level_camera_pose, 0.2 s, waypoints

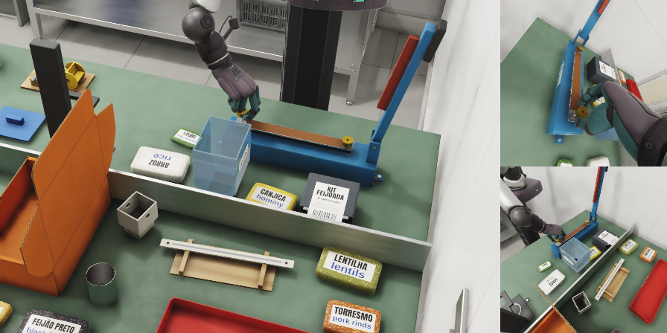R 21 1113 1291, 2 100 -1, 81 -2 -58, 20, tips 15 28 124, 24 63 125, 6 64 125, -10 43 56, -22 42 51. Base. Camera 2055, 3 71 70, 100 -4 0
R505778573502600499581498442020t500500500i500500500m500500500r500500500l500500500 B500500500

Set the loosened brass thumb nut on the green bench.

R506778574501600498581498442005t501509498i499496499m500494498r499499500
